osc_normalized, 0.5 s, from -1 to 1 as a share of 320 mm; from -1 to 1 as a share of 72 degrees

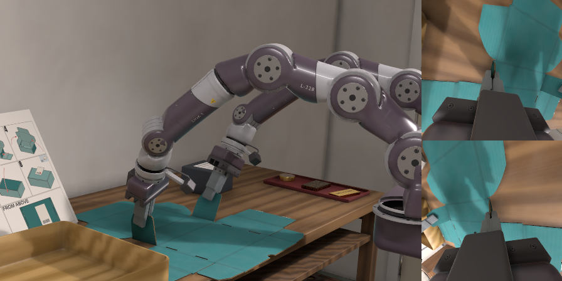R 612 29 58, 19 42 -89, -3 -90 -44, 2. L 611 301 60, 34 -23 -91, 6 -96 26, 6. Base. Camera -269 1376 503, 54 -82 -18, -83 -56 5

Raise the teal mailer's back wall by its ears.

[-0.014, -0.170, 0.000, -0.002, -0.004, -0.022, 0.99, 0.007, -0.167, 0.002, 0.000, 0.000, -0.022, 1.00, 0.000, 0.000, 0.000]
